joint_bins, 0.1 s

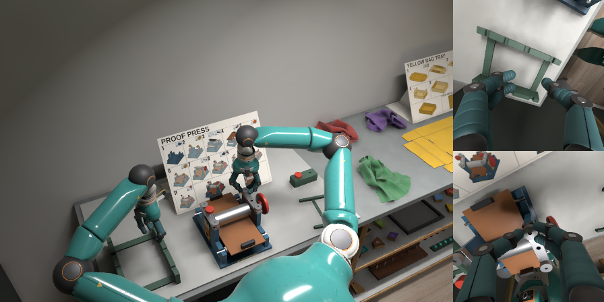R joints 134 73 -80 105 -66 97 0, 475 -181 162, 1 -1 -100, -46 -89 0, 14, tips 0 -16 144, 12 15 146, -12 16 146. L joints 129 74 -70 107 -65 103 -102, 454 184 180, -1 -1 -100, -98 -20 1, 42, tips 0 30 146, 12 -29 146, -12 -29 146. Torso joints 376. Base. Camera -372 443 1177, 65 -42 -63, -54 -84 0

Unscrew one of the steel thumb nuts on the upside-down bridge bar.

125 128 132 129 127 130 85 0 128 128 128 128 128 128 128 128 128 128 128 128 128 128 128 128 85 128 128 128 128 128 128 128 128 128 128 128 128 128
